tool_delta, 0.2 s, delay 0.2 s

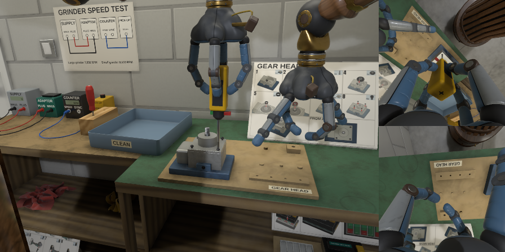R 281 267 647, 0 100 0, -43 0 90, 19, tips 0 -19 163, 146 0 157, 0 19 163, -146 0 157. L 68 134 661, 0 100 1, -26 0 -97, 35, tips 0 27 178, 27 0 178, 0 -28 178, -28 0 178. Base. Camera 1251, -1 33 94, 100 4 0

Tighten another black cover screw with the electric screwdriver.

R500500500500500500499t500500500i500500500m500500500r500500500 L500500502500500500485t499481490i470501482m500528485r529501484 B500500500
